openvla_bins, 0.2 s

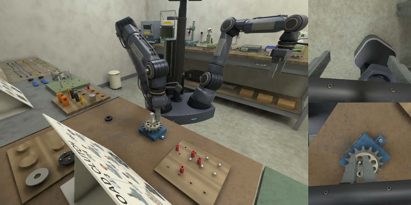R 16 66 662, 2 87 50, 9 50 -86, 10. L 623 -153 745, 2 87 49, -79 31 -52, 110. Base. Camera 464, -1 -87 -49

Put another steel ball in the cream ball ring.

128 133 131 128 128 128 17 128 128 128 128 128 128 255 128 128 128
